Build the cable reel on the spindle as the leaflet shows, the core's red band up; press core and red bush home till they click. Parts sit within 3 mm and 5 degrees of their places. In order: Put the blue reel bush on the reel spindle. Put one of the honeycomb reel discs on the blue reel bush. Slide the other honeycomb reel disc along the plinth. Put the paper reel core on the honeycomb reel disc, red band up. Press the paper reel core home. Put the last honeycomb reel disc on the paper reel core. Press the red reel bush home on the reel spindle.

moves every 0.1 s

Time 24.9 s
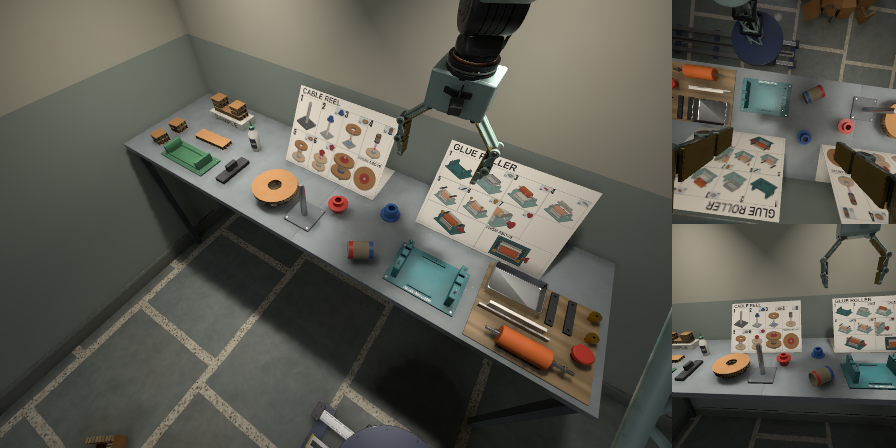C553 R560627392500600500416500554176e556463305

hold
hold
R498509504500500500460
R497520509500500500460
R494533516500500500460
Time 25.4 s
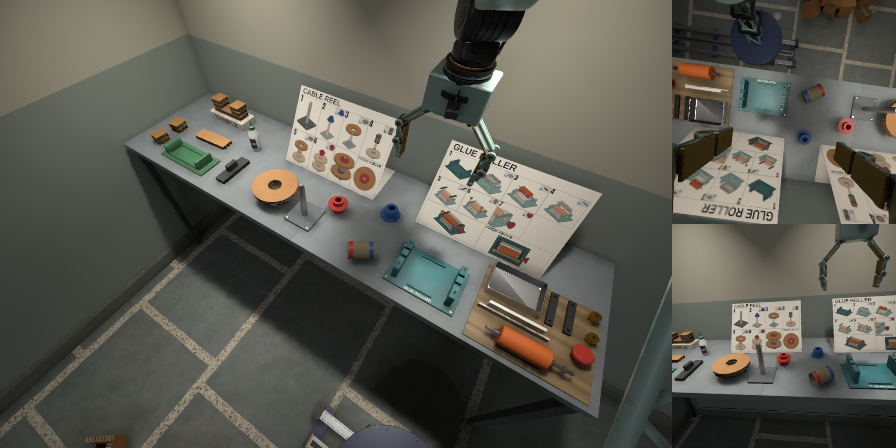C553 R560631393500600500416500554176e556465308

R492540520
R490545525501500500460
R490547527501500500460
R489546528502500500460
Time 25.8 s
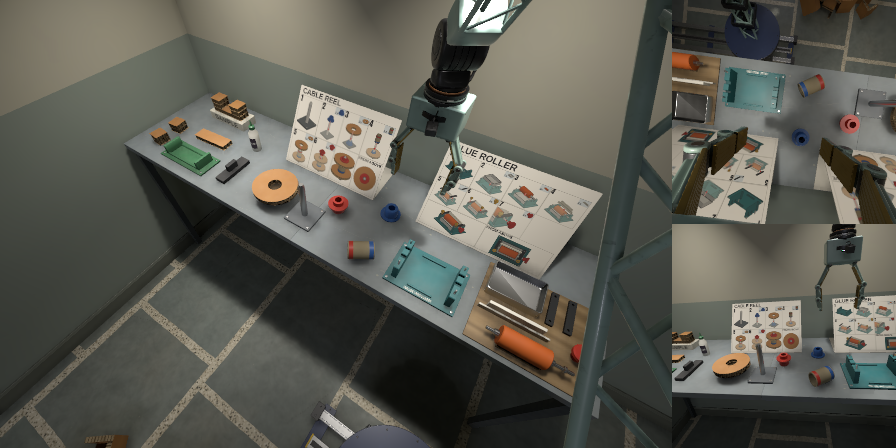C553 R556650403500600498416501554131e554478325

R489546529502500500460
R489545529503500500471
R490546528
R490547526
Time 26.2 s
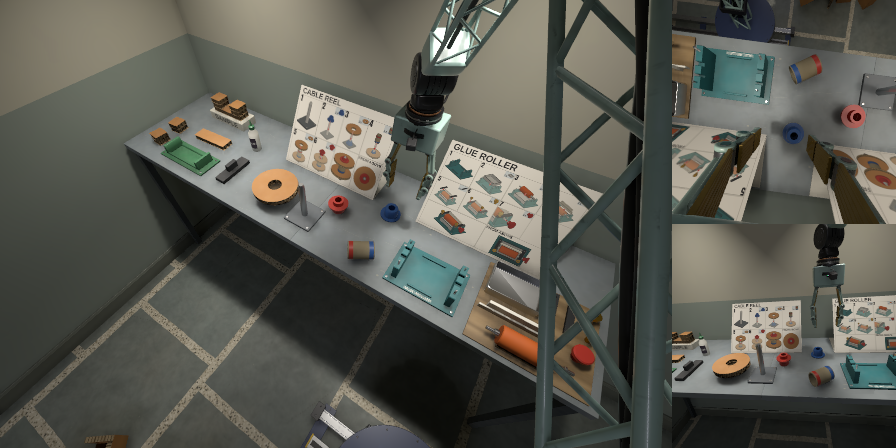C553 R551669415500600498416501554089e551495340

R491549523
R493549518
R495546513
R497536508
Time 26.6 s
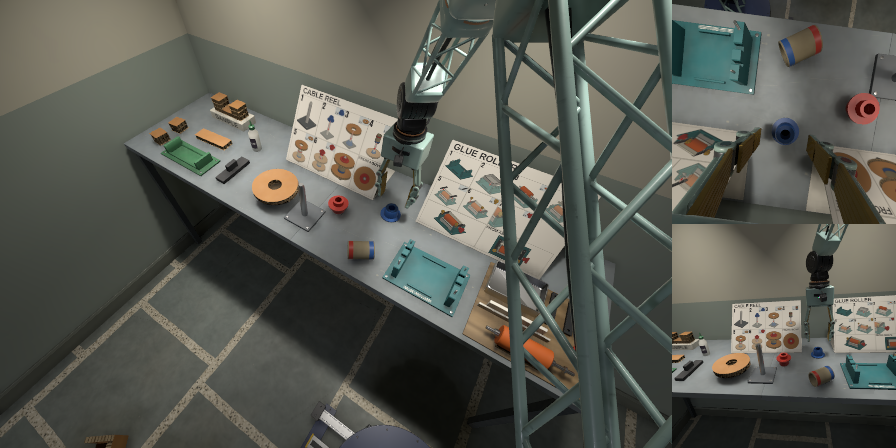C553 R548690423500600498416501554089e549512353

R499524504
R500511501
R500503500
hold
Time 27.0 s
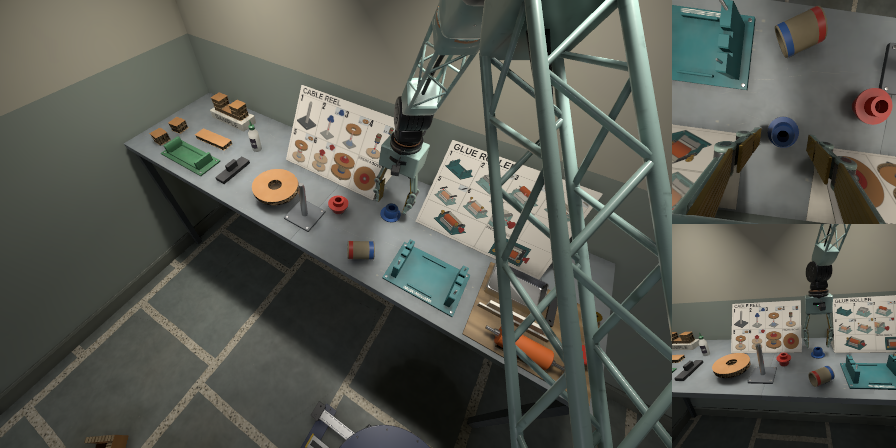C553 R548697424500600500416500554089e549516355

hold
hold
hold
hold
R501506500
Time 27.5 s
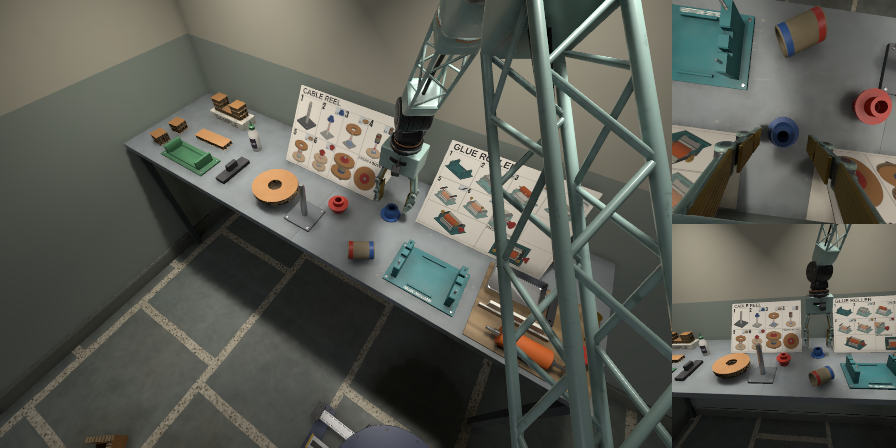C553 R548697424500600500416500554089e549516355

R501513499
R501517499
R500517499
R500516500500500500500
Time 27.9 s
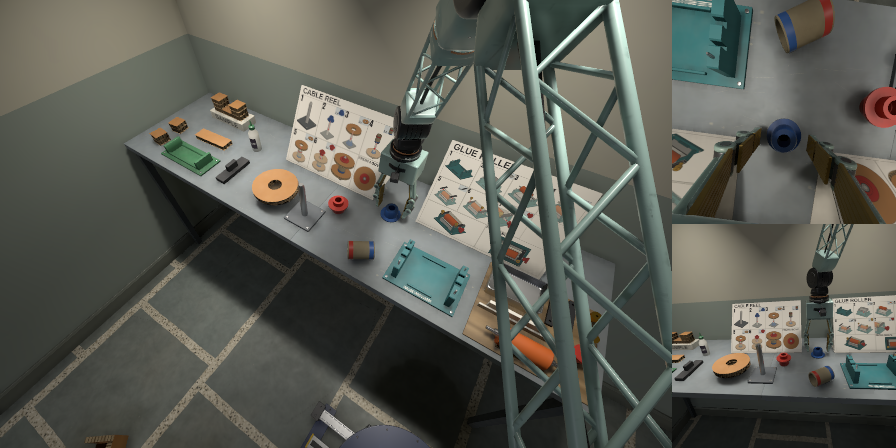C553 R548704423500600500416500554089e549520358

R500513500
R500507500
hold
hold
hold
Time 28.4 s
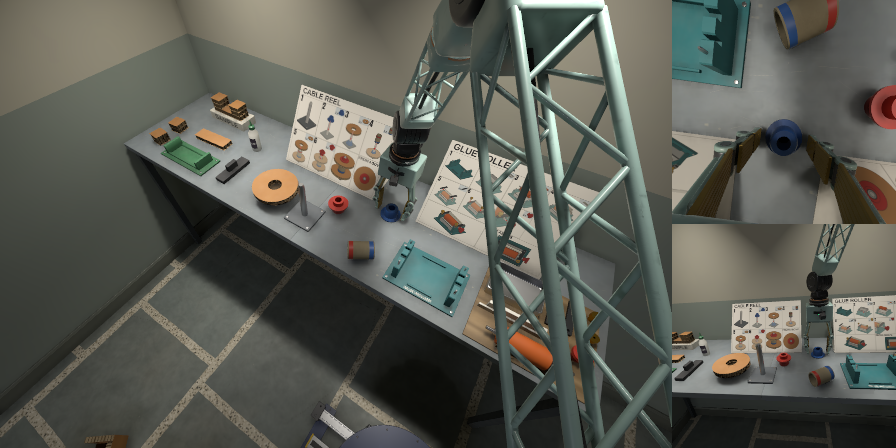C553 R548706424500600500416500554089e549523359

R500500500500500500460
R500500500500500500460
R500500500500500500460
R500500500500500500460
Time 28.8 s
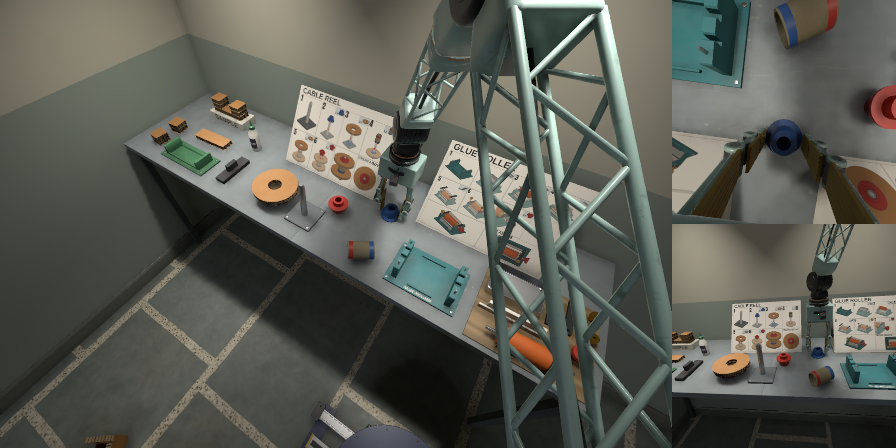C553 R548706424500600500416500554063e549523359

R500500500500500500460
R500500500500500500460
R500500500500500500490
R500500500500500500490
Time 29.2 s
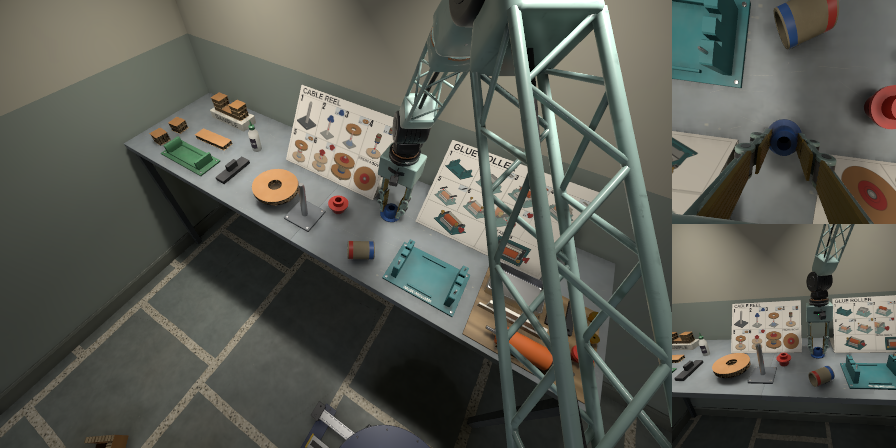C553 R548706424500600500416500554048e549523359

R500500500500500500490
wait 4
R500491500
R499480500500501500500
R493468499500509500500
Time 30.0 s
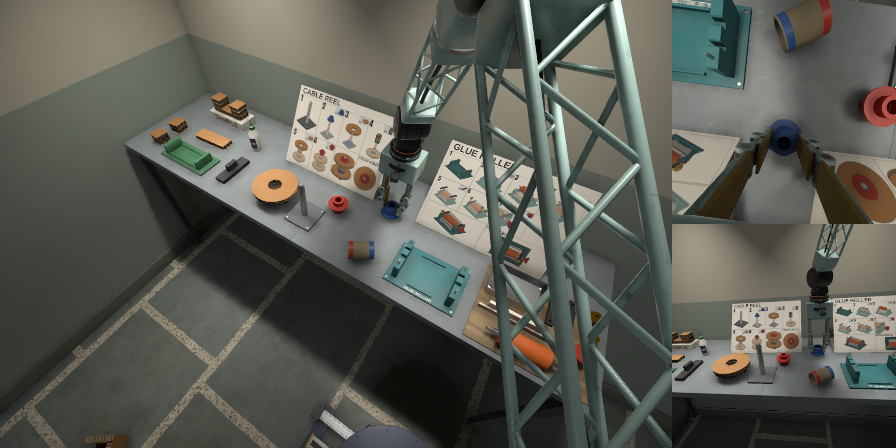C553 R548701424500600501417500556048e549520357

R485462500499517500500
R474460499499522500500
R465462500499525500500
R459467499499526500500
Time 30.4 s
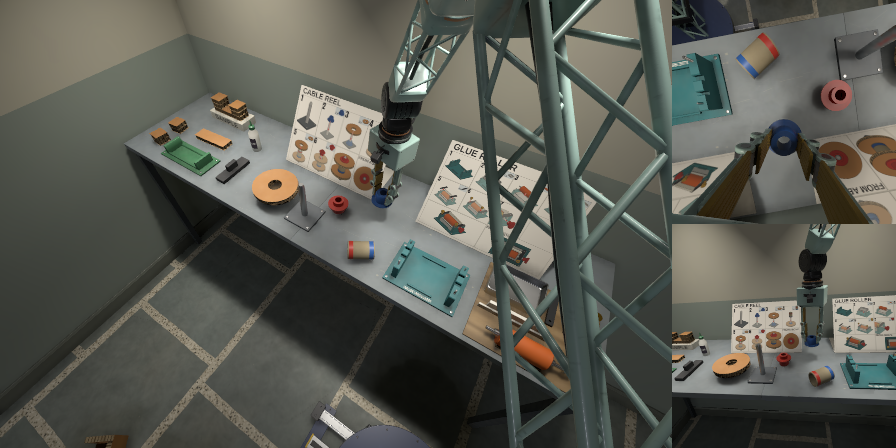C553 R536684423500600501441499581048e543508350

R455471499499525500500
R454473499499525501500
R453475499499525501500
R452477500499525501500
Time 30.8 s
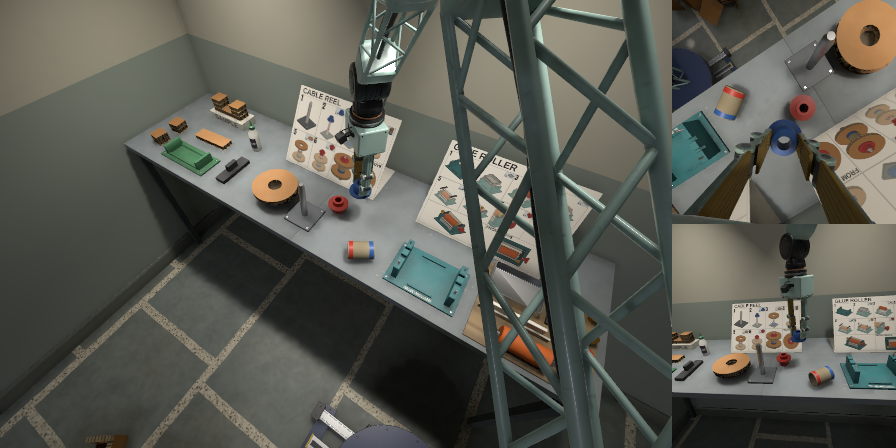C553 R516673422501600500475500597048e530502344

R451479499499525501500
R451481499500525501500
R450482499500525501500
R450483499500526501500
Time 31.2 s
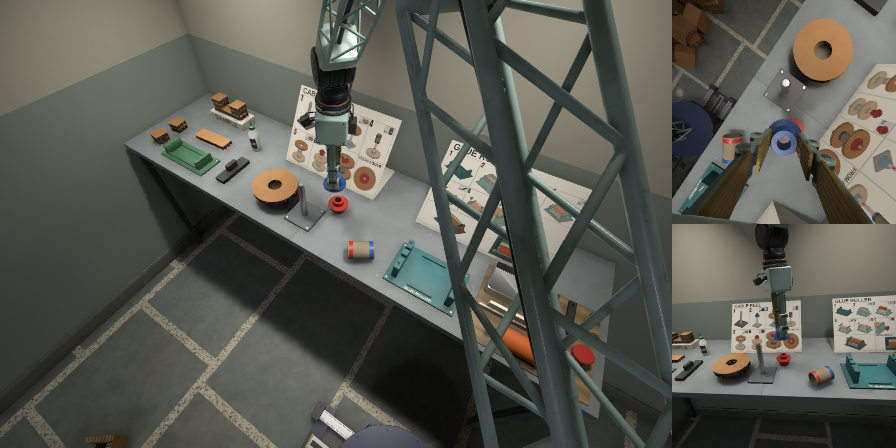C553 R494665422501600500514500599048e518499339

R450485500500525501500
R450488499500524501500
R454492499500522501500
R465498499500517501500
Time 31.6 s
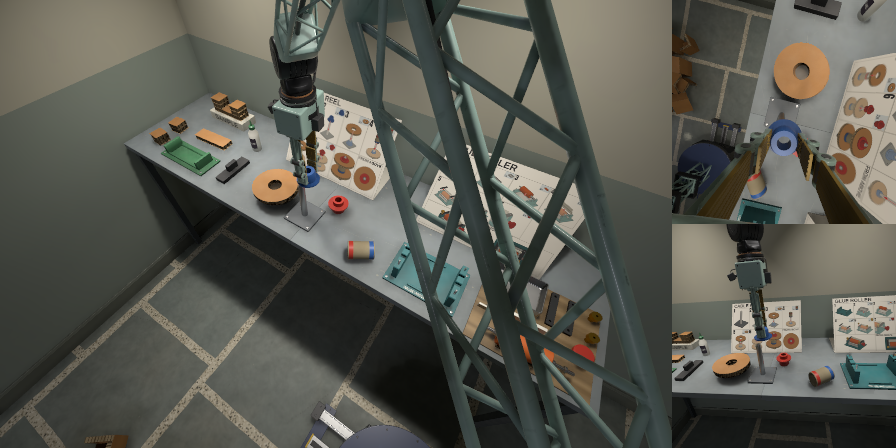C553 R474660421502600500547499588048e507500336

R478503499500512502500
R489504500501506502500
hold
hold
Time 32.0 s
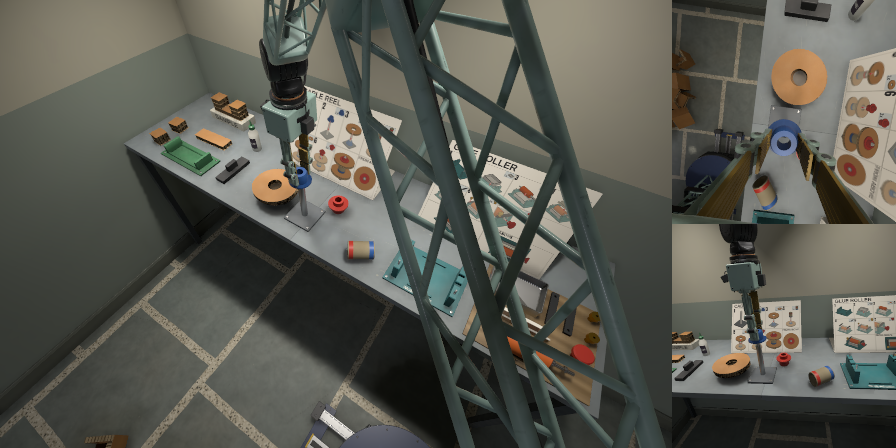C553 R470661421500600500554499584048e503501336

hold
R500500500
hold
hold
R500507500
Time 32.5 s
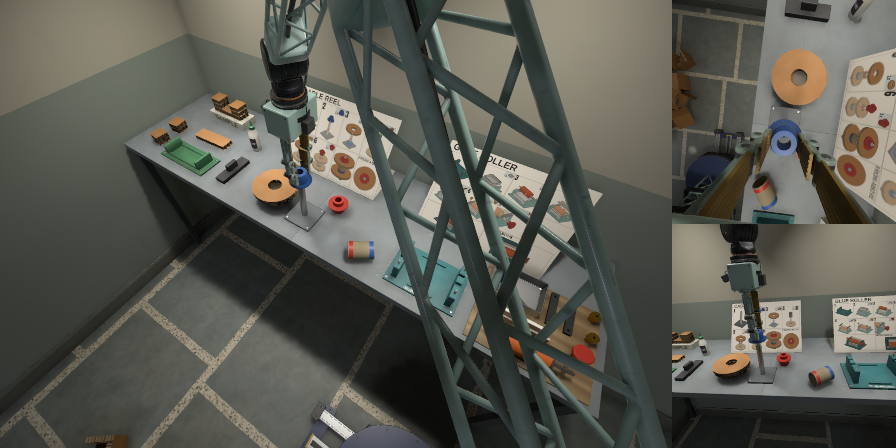C553 R470661421500600500553500585048e503501336

R500515501
R499518501
R499516501
R500515500
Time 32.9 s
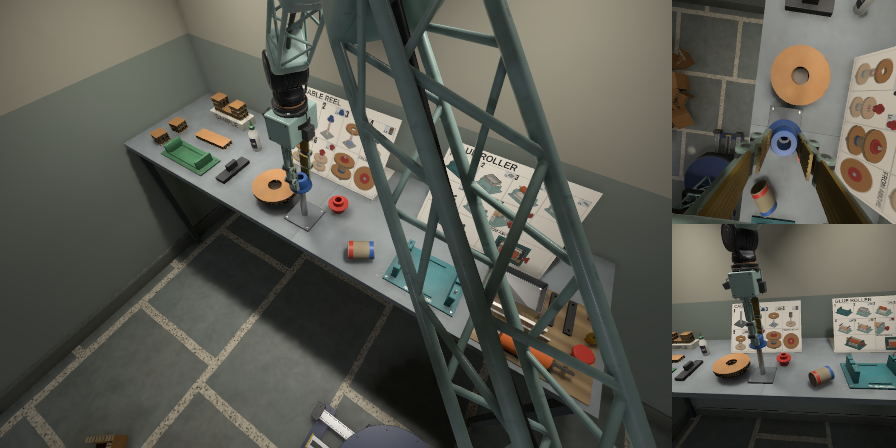C553 R470667421500600500553500585048e502505339

R501519500
R500526499
R500532500
R500537500
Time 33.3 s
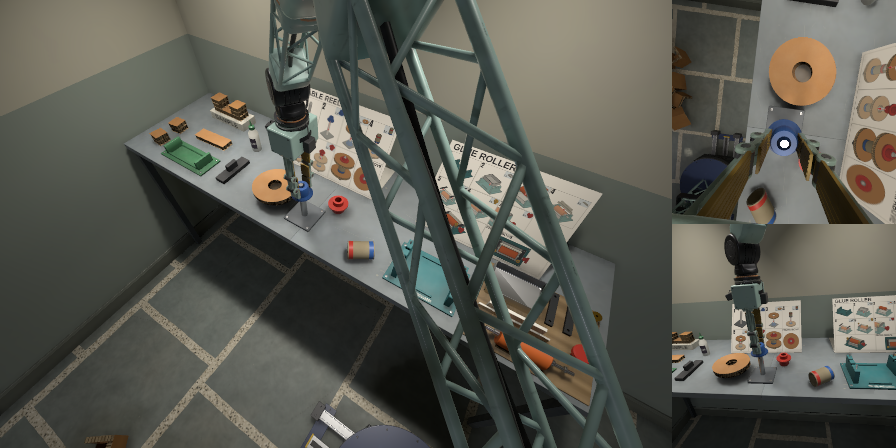C553 R470678421500600500553500585048e501511343

R500538500
R500537500
R500536500
R500532500
